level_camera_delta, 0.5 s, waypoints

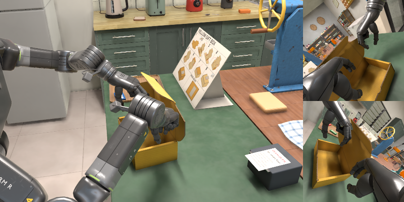R 13 532 731, 6 98 18, 36 -19 91, 26, tips 15 26 125, 23 68 125, 6 66 125, -9 40 66, -21 39 60. L -80 515 877, 19 98 -3, -96 19 20, 60, tips 15 -9 125, 24 -84 125, 6 -84 125, -9 -40 65, -21 -39 60. Base. Camera 688, -1 49 87, 100 3 0

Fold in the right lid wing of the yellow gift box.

R534488471503499499483t500509500i500492500m500490500l500500500 L526574515506526521501t500499500i500500500m500500500r500500499l500500500 B500500500
